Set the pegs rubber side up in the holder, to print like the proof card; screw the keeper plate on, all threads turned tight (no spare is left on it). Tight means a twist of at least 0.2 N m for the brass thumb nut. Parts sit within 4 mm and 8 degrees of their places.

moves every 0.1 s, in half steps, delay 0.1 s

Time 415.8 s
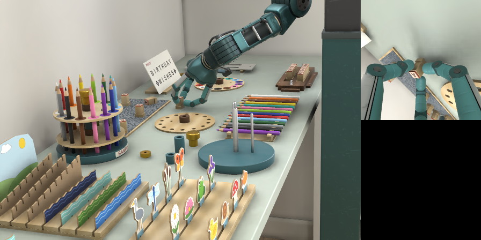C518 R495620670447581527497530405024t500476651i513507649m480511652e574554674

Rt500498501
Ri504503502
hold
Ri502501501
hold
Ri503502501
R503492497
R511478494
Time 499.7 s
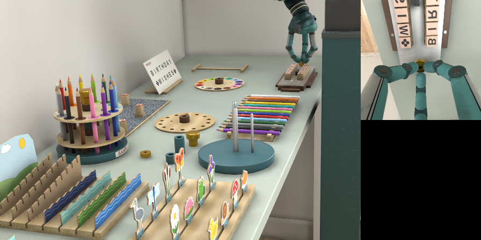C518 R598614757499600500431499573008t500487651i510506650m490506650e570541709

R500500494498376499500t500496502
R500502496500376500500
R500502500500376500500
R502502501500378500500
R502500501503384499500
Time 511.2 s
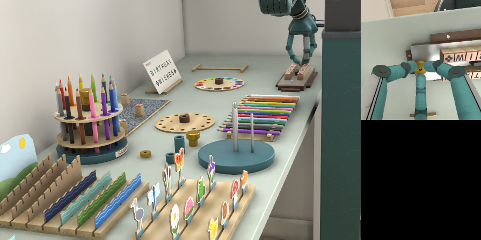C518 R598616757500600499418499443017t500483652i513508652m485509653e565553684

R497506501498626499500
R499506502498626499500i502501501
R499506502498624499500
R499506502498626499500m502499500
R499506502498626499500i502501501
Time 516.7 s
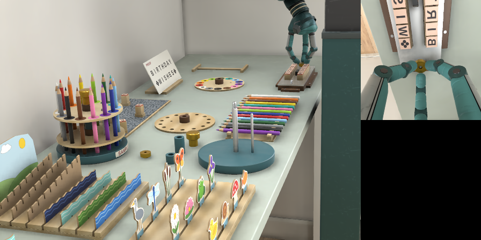C518 R598615757500600500441500580017t500483653i515509654m486508653e571540710

R500498496500376500500
R500500496500376500500t500499500i499499499m500500499
R501500498500376500500
R501502498500378500500
R500500500503382499500
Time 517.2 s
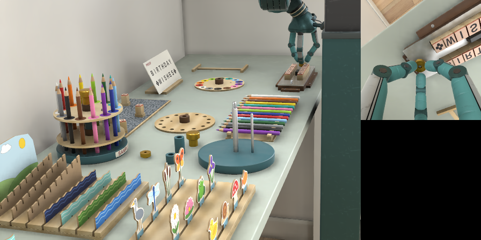C518 R598615757499600499404499473017t500483652i515508653m486508652e565551691

R501500498503392499500
R503500499503404499500
R503500499502440501500
R504500502500476500500
hold
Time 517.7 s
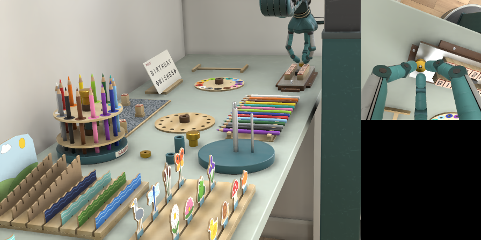C518 R598614757500600500449500414017t500483652i515508653m486508652e565554680

hold
R498510499
R499520497500506500500
R499516497500538500500
R499512497500572500500
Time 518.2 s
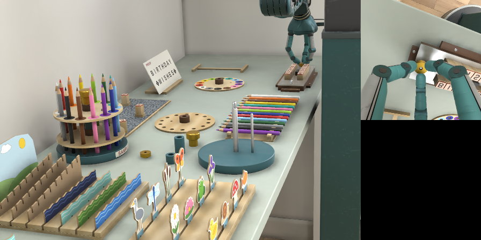C518 R598616757500600500446500416016t500483652i514508653m486508651e565554681

R500512500498596499500m499501502
R500512500498612499500t500501500
R501512498498622499500
R501512498498626499500
R501512498496626498500i499500499m497502503
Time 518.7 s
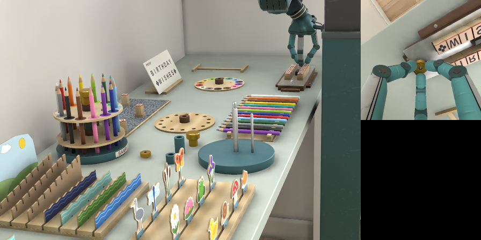C518 R598616757499600501402499481017t500483652i515509653m487508651e565551690

R501512498496626500500
R501512498496626500500
R501510498496626500500t500502500
R500506496496604500500m495503504
R500494496496558500500
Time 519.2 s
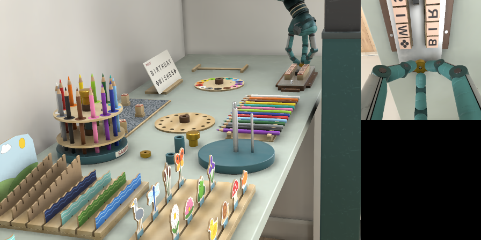C518 R598616757500600501448499585016t500482653i515509652m488507651e571540710

R500488496
R499490497m500500499
Rm502499498
Rt500499500i500500501
hold
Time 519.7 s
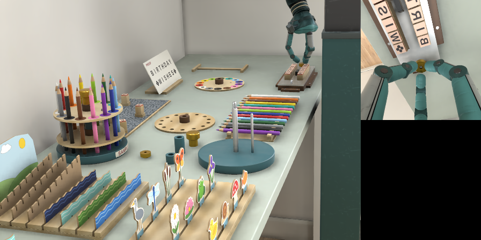C518 R598615757500600499461501592017t500484653i514508652m484509653e573537713

hold
hold
R501500503
hold
hold
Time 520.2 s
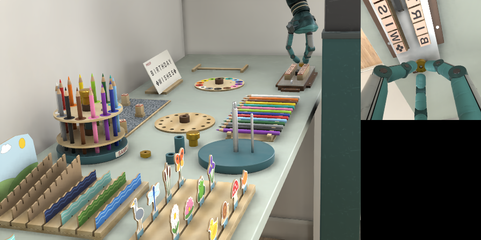C518 R598615757500600499461501592017t500483653i515508653m485509653e573537713

hold
R499500502502452501500t500495500i504502500m497502500
R499500502502404501500t500492500i506504500m494503500
R497502497500382500500
R497500497500380500500
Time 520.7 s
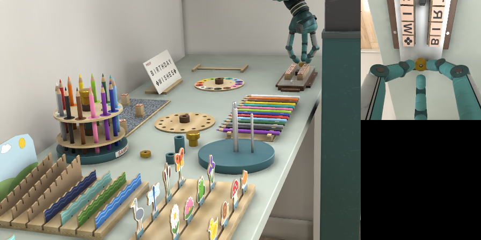C518 R598615758499600500426500567026t500478653i518511653m482511653e570541709

R499500497500378500500
R501500498501386498500
R501506498501428498500
R501512498
R500516500
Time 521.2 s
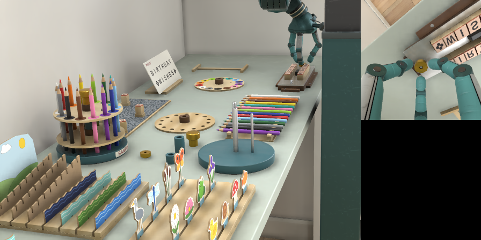C518 R598615757500600499401500489032t500476653i521512653m479512653e565550692

R500516500500500500500
hold
R500502500
hold
hold
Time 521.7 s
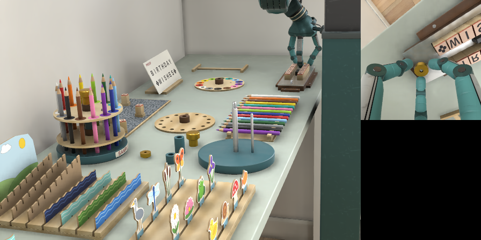C518 R598618757500600499401500487032t500476653i521512653m479512653e565550692

Rt500505500i495497500m505497500
hold
Rt500505500i495497500m505497500
Rt500505500i499499499m506497499
Rt500505500m502499499
Rt500506498i490495496m508495496
Rt500514492i478487488m520489488
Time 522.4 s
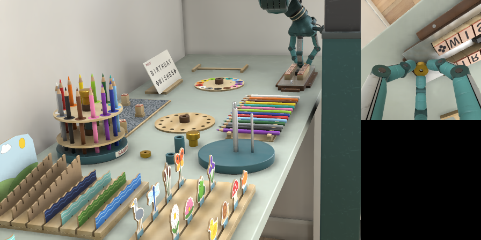C518 R598618757500600499401500487022t500482653i518510653m484509653e565550692

Rt500518489i473485484m525486484
Ri475486484
Rm525486484
Ri476487485
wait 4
R499496502
hold
hold
Rt500519490i473486483m528484481
Rt500521488i470484479m531483478
R500498500500506500500t500524486i468483476m533481475
R500498500500530500500i468483476
R499498502500556500500i468483476
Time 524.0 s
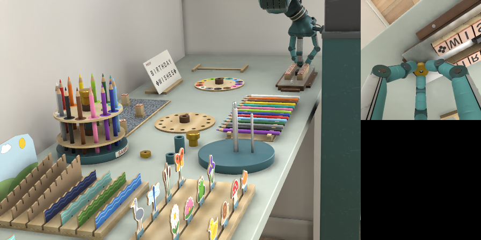C518 R598618757500600499401500488018t500483652i515509652m485509652e565550692

R499498502500570500500i468483477
R499498502500572500500i468483477
R501498503501574498500i468483477
R501496503500574500500i468483477
R501496503498574499500i468483477m533482475
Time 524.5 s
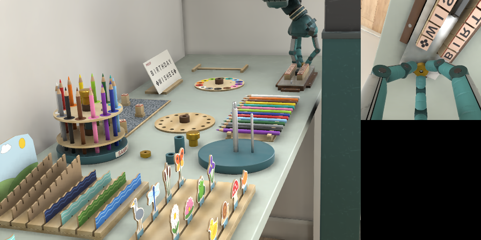C518 R598618757500600500410500544018t500484652i515509652m485509652e567545702

R501498503498570499500i468483477
R501496503500546500500i468483477
Ri468483477
R501496503500504500500i468483477
Ri468484477
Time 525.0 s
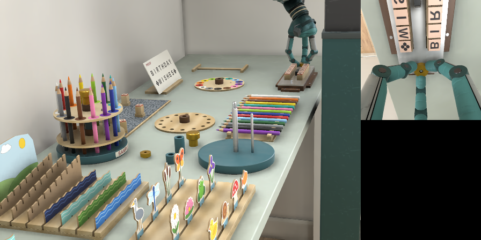C518 R598618757500600500439500579018t500483652i515509652m485509652e571540710

Ri468484477m533482474
R500500500500500500500i468484477m533482474
Ri467484477m533482474
Ri468484477m533482475
Ri468484477m533482475
R500500500500500500500i468484477m533482475
Ri467484477m533482475
Ri467484477m533482475
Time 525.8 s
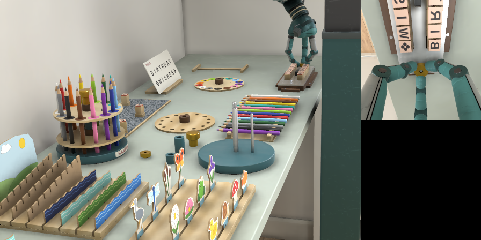C518 R598618757500600499438500579018t500484652i515509652m485509652e571540710

Ri467484477m533482475
Rt500522487i469485479m532483477
Rt500511495i484492492m517491491
Rt500499500i499500500m501500500
Ri501500500m499500500
Rt500499500i501501500m499501500
Rt500499499i501501499m499501499
Rt500497499i502501499m498501499
Rt500495500i504502499m496502499
hold
Ri502501500
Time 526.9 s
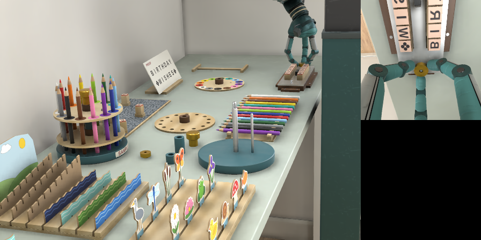C518 R598618757500600499438500579027t500479651i519511652m481511652e571540711

hold
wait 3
R499500497500502500500
hold
hold
hold
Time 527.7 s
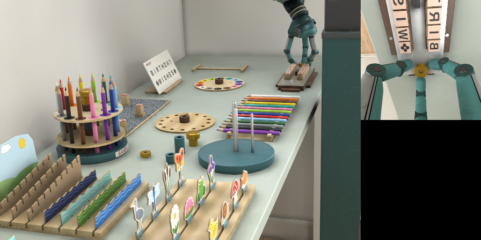C518 R598618757500600499439500579032t500476652i521512652m479512652e571540710

R501488503
R503476503500494500500
R501480503500462500500
R500492500500426500500
R499500497500406500500
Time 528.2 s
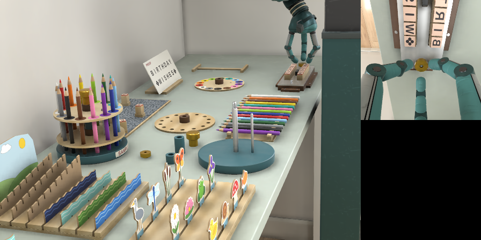C518 R598615757500600499426500567032t500476652i521512652m479512652e570541708

R499500497500404500500
R499500497500404500500
R500502500502408501500
R503506499502442501500
R501512498500478500500
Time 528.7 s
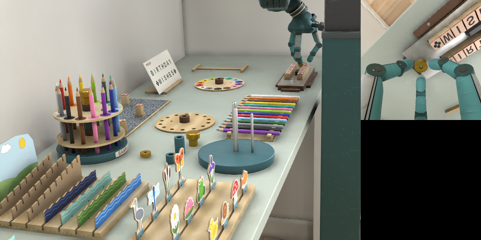C518 R598615757500600499400500491032t500476652i521512652m479512652e565550693

R500514500
R497514501
R499508502
hold
hold
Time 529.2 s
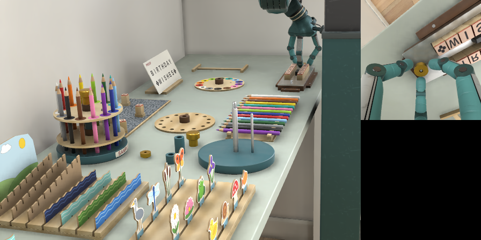C518 R598618757500600499401500487032t500476652i521512652m479512652e565550692

hold
Rt500504500i496498500m503498500
hold
Rt500504500m503498500
Rt500504500i496498500m504498500
Rt500504500i496498500
Rt500504500i499499500m504498500
Rt500504498i494497497m505497497
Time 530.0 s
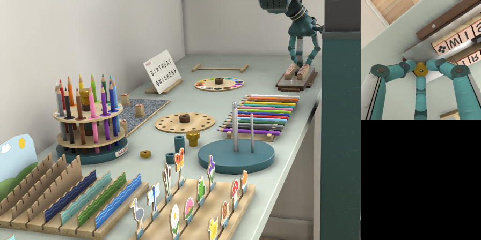C518 R598618757500600499401500487023t500481652i517510652m482510652e565550692

Rt500514493i482490489m518490490
Rt500522487i472484480m527484481
Rt500517491i477487486m522487487
Rm521488487
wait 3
R501498498501528498500
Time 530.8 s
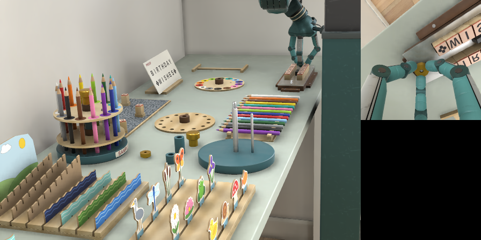C518 R598618757500600499401500487019t500483651i516509652m484509651e565550692

R501498498501558498500
R500500500500572500500
R499498502500574500500t500519490i476486484m525486483
R499498502500574500500t500521488i474485481m528484480
R500498504500574500500t500523486i472484479m531482477
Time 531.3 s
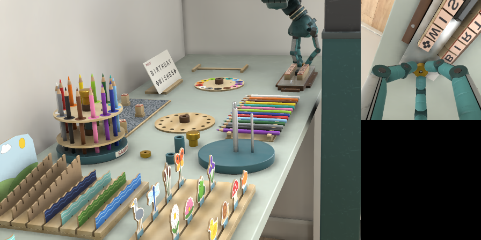C518 R598618756500600500407500538018t500484651i514508651m483510652e566547699

R500498504500574500500
R502498505500572500500m531482478
R502498505500548500500t500522487
hold
R503498503500506500500
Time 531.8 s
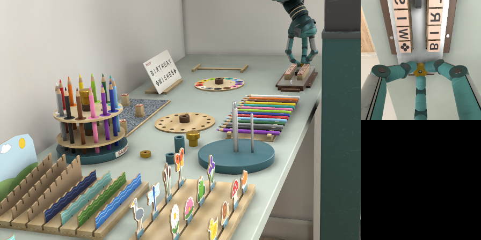C518 R597618757500600499438500578018t500483651i514508651m484509652e570540710

hold
Rt500520490i479488486m522487485
Rt500507497i492496496m508495496
Rt500499500i501500500m499500500
Rm499501500
Rt500499500i501501500m498501500
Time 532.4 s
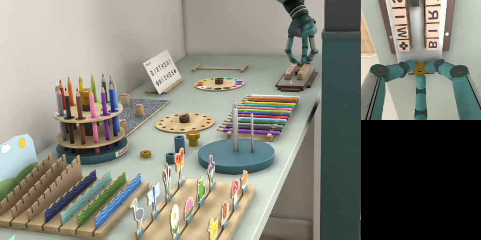C518 R598618757500600499439500579021t500480652i515509651m484509652e571539711

Rt500498500i501501500m498501500
Ri501501499
Rt500498499
Rt500500499
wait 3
R500490500t500495501i505503501m495503500
R498478499i506503501
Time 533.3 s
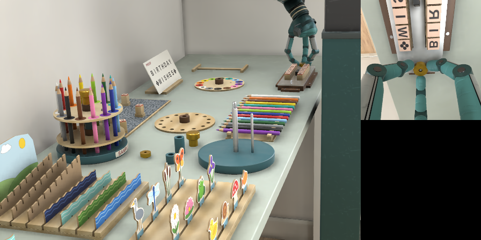C518 R598618757500600499439500580026t500478651i518510651m482511652e571539711

R498468499t500495501m495503500
R497464501i503502501
R485474505500494500500
R466490508498488499500
R440496508494476493500
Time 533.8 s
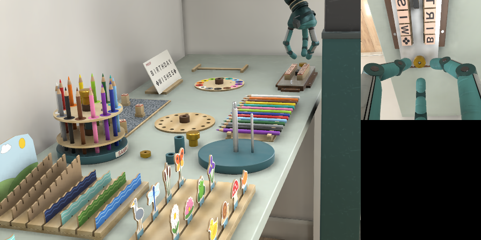C518 R597611757500600500438500579038t500472652i523513652m476514652e570541709

R421496502494464484500
R408496477499450467500
R405494447507442457500
R414490416516446468500
R426488398519454486500i501500500
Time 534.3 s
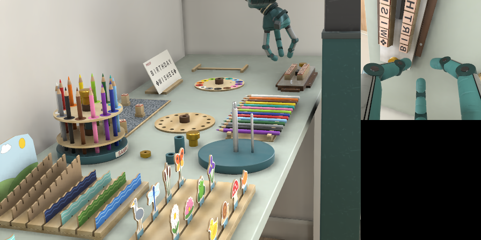C518 R577609754521598501416517552038t500472652i524514652m476514652e555549696

R433490390515458500500
R435490395510458508500
R432492398503456514500
R427492400496452516500
R424492401490448518500
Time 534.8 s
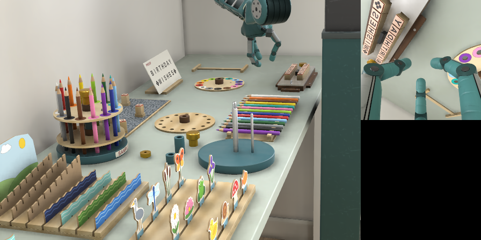C518 R561606730520596521404515521039t500472652i524514652m476514652e559556659

R422490407488446519500
R408492425486446522500
R396494444485448526500
R390496448485444520500
R391496439491436511500
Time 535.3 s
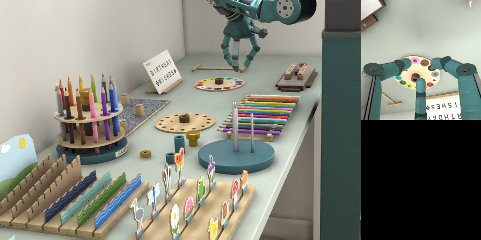C518 R536604706492599515405497470039t500472652i524514652m476514652e572554649

R400496424496430505500
R413494407497426501500
R434494394497426501500
R450492386495426502500
R469492381490430502500
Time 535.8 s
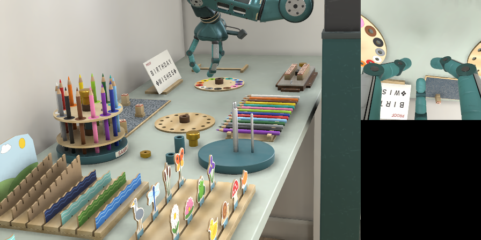C518 R512603685484599503439493421039t500472652i524514652m476514652e575554659

R480492381486434503500
R472492384486440503500
R454492386488444504500
R438494390497452503500
R428496392503458503500
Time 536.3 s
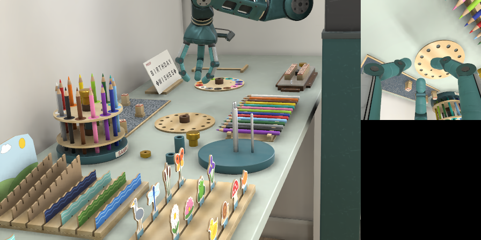C518 R504600655485598486492485402039t500472652i524514652m476514652e572555667

R425496395507464503500
R426496396510468502500
R426496396511472500500
R429496395512476496500
R437494391511478489500
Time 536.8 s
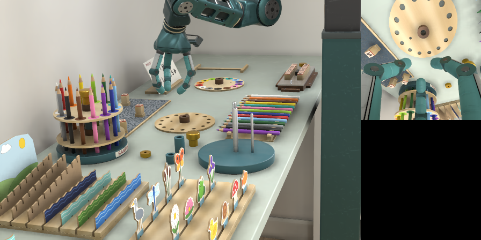C518 R485600628488599490524493403039t500472652i524514652m476514652e548555655

R450492386511478485500
R486486388510470487500
R519484391510466491500
R526490402506480496500
R508498412503500499500
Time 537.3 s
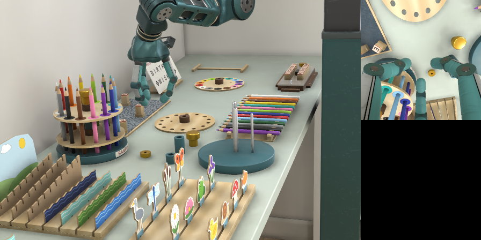C518 R477597599500600499546499411039t500472652i524514652m476514652e531546632

R485506427500518500500
R466510436498526499500
R465508453498524499500
R474506468500518500500
R489502485500510500500
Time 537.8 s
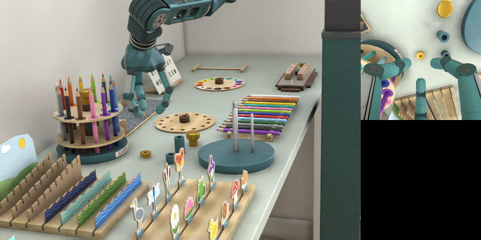C518 R474598580500600500535500406039t500472652i524514652m476514652e521532615

hold
hold
hold
hold
hold
